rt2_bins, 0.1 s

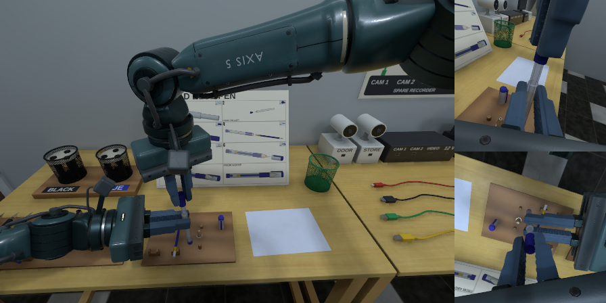R 391 71 174, 1 0 -100, -51 86 0, 13. L 391 74 108, 24 -95 -17, -97 -25 -1, 11. Base. Camera 119 -3 439, 84 -3 -54, -4 -100 0

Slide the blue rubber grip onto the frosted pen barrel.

0 128 128 128 128 128 128 230 128 128 128 128 128 128 255 128 128 128
